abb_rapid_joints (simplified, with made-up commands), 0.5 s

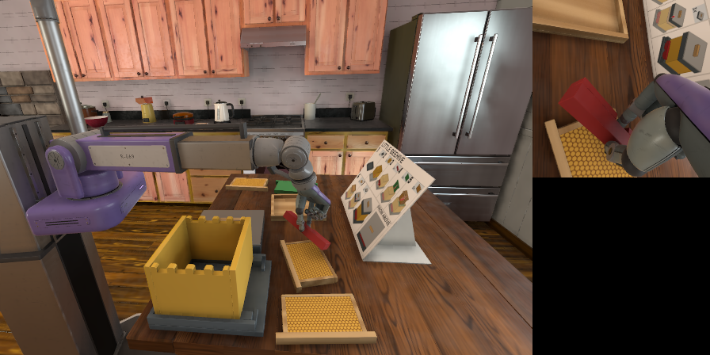R joints 21 93 180 13 -78 -61, 706 -210 83, -19 -27 -94, 76 56 -32, 2, tips 14 30 122, 16 62 122, 7 32 70, -8 29 64, -17 31 57. Torso joints 696. Base. Camera 540 -850 494, 8 93 -37, 99 -10 -3
MoveAbsJ [20.5,92.5,180.2,13.2,-78.4,-60.6], v10, fine, tool0;
g_MoveTo 1.8;
Set_thumb [14.5,30.3,122.0];
Set_index [15.8,61.8,122.1];
Set_middle [7.1,32.4,70.3];
Set_ring [-8.0,29.0,63.9];
Set_little [-17.4,31.0,56.7];
Set_torso [696.2];
Set_base [0.0,0.0,0.0];

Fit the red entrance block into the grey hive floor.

MoveAbsJ [21.9,92.8,214.0,-1.4,-93.1,-52.1], v300, fine, tool0;
g_MoveTo 0.0;
Set_thumb [16.3,47.4,115.6];
Set_index [18.0,46.7,117.7];
Set_middle [7.1,32.7,70.6];
Set_ring [-8.4,29.0,63.0];
Set_little [-16.3,31.0,57.9];
Set_base [-0.2,0.0,0.0];
